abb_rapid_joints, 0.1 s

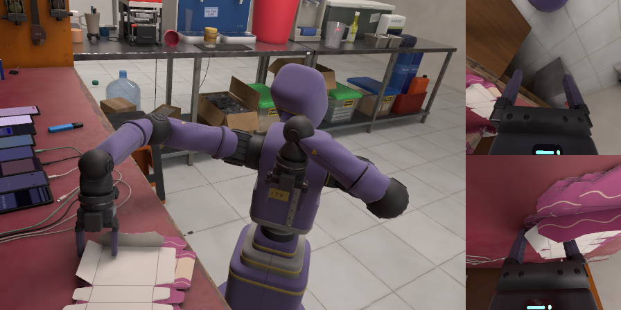R joints -42 122 52 65 119 -72 -21, 487 -350 829, 31 16 -94, -35 94 5, 56. L joints 121 14 -64 109 118 -111 105, 277 -7 915, 0 0 -100, 0 100 0, 68. Torso joints 144. Camera 993 -4 1400, -86 -16 -48, -25 96 12
T_ROB_R: MoveAbsJ [-42.1,121.7,51.9,64.6,118.6,-71.8,-21.1], vmax, fine, tool0;
T_ROB_R: g_MoveTo 55.6;
T_ROB_L: MoveAbsJ [121.4,13.6,-64.1,109.3,117.7,-110.9,104.9], vmax, fine, tool0;
T_ROB_L: g_MoveTo 68.0;
Set_torso [144.2];

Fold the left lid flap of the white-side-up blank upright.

T_ROB_R: MoveAbsJ [-41.0,121.3,51.0,67.3,116.3,-70.4,-19.2], vmax, fine, tool0;
T_ROB_R: g_MoveTo 52.6;
T_ROB_L: MoveAbsJ [121.4,13.6,-64.2,109.2,117.7,-111.0,104.8], vmax, fine, tool0;
